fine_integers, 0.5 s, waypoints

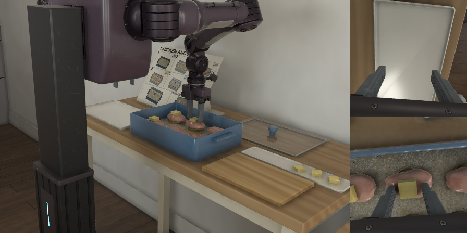R 445 -4 78, 0 0 -100, -1 -100 0, 44. L 374 352 152, 0 0 -100, -100 1 0, 76. Base. Camera -621 -1003 560, 66 68 -31, 73 -69 2
44473,-373,7759,-31402,85,-64,4429,37391,35151,15243,22100,-22309,24,7595,0,0,0

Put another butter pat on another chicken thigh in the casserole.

44701,-4867,10927,-31420,827,-72,4429,37386,35184,15235,22111,-22320,1,7595,6,-5,0
